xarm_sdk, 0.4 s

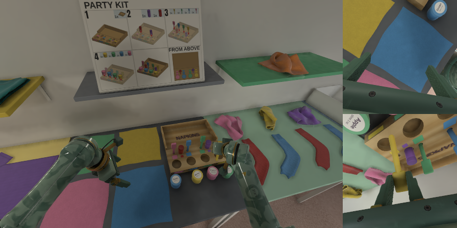R 446 -330 147, 63 -21 -75, 34 94 2, 25. L 407 123 171, 11 -32 -94, -94 -35 1, 110. Base. Head -12 42. Camera 116 -18 708, 73 -16 -67, -21 -98 0
right.set_servo_cartesian([446.1, -329.8, 147.1, 178.4, 41.6, 159.3])
right.set_gripper_position(192)
left.set_servo_cartesian([406.7, 123.3, 170.6, 179.6, -19.8, -69.7])
left.set_gripper_position(850)
base.move(0.0, 0.0, 0.0)
head.move(-12.1, 42.0)

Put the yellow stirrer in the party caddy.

right.set_servo_cartesian([489.8, -346.9, 147.4, 178.7, 56.9, 166.3])
right.set_gripper_position(107)
left.set_servo_cartesian([406.7, 123.2, 170.6, 179.6, -19.8, -69.7])
base.move(-0.1, 0.0, 0.0)
